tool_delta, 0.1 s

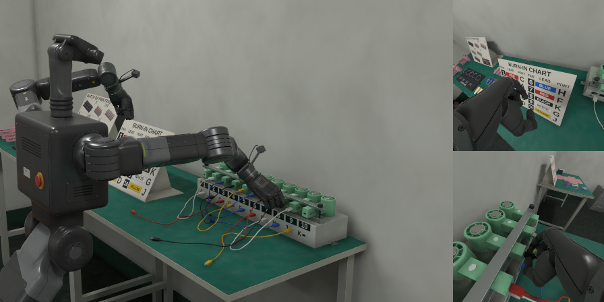R 185 677 1899, 36 88 31, 65 0 -76, 0, tips 15 36 106, 18 57 109, 7 45 62, -10 43 56, -22 42 51. L -371 454 2264, 28 96 -11, -3 -10 -99, 13, tips 17 -27 107, 17 -67 108, 7 -43 74, -10 -40 66, -22 -40 59. Base. Camera 776, 0 25 97, 100 -1 0

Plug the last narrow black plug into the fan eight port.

R501500500500500500499t506517491i504482487m500500500r499500500l500500500 L500499500500500500501t500500500i500500500m500500500r500500500l500500500
